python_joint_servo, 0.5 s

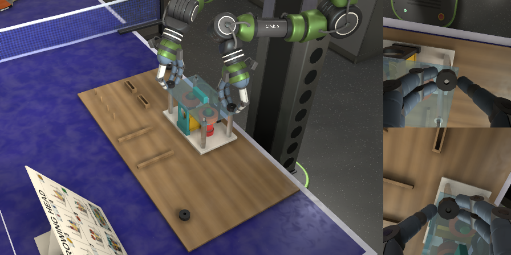R joints -36 -7 104 -11 -58 -164, 415 4 145, 0 0 -100, -92 -38 0, 25, tips 0 -22 145, 12 20 147, -12 20 146. L joints -21 -20 115 -39 -109 -74, 316 203 145, 1 0 -100, -6 100 0, 26, tips 0 22 146, 12 -21 147, -12 -21 147. Torso joints 759. Base. Camera 948 938 901, -42 -62 -66, -84 54 2
right.servo_j([-0.637, -0.129, 1.822, -0.186, -1.016, -2.859])
right.gripper.move(0.025)
right.move_thumb(0.000, -0.022, 0.145)
right.move_index(0.012, 0.020, 0.147)
right.move_middle(-0.012, 0.020, 0.146)
left.servo_j([-0.360, -0.345, 2.005, -0.675, -1.902, -1.294])
left.gripper.move(0.026)
left.move_thumb(0.000, 0.022, 0.146)
left.move_index(0.012, -0.021, 0.147)
left.move_middle(-0.012, -0.021, 0.147)
torso.move(0.759)
base.move(0.000, 0.000, 0.000)

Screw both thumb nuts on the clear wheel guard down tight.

right.servo_j([-0.736, -0.075, 1.769, -0.571, -1.274, -2.164])
right.gripper.move(0.004)
right.move_thumb(0.000, 0.012, 0.128)
right.move_index(0.012, -0.007, 0.135)
right.move_middle(-0.012, -0.007, 0.135)
left.servo_j([-0.379, -0.399, 2.043, -0.701, -1.716, -1.511])
left.gripper.move(0.006)
left.move_thumb(0.000, 0.000, 0.137)
left.move_index(0.012, -0.005, 0.142)
left.move_middle(-0.012, -0.005, 0.141)
